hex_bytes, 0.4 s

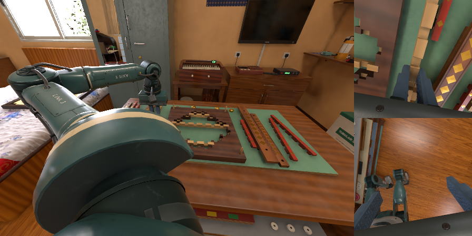R 427 89 -257, 0 100 0, 41 0 -91, 110. L -96 344 503, 0 100 1, -100 0 8, 13. Base. Head 66 35. Camera 1231, 0 57 82, 100 0 0

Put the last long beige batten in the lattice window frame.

8008008008008008000008215386EA76681D275EF7800800800800800
